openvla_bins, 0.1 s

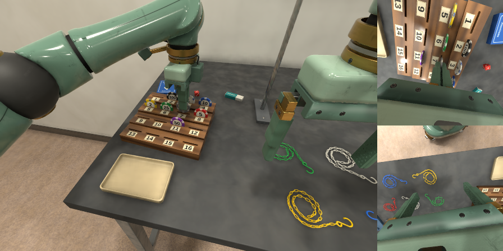R 170 37 229, 0 75 66, -100 -6 7, 110. L -13 -57 462, 0 75 66, 31 -63 71, 2. Camera 326, 0 -75 -66

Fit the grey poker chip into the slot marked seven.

128 128 128 128 128 128 255 128 129 130 128 128 128 0
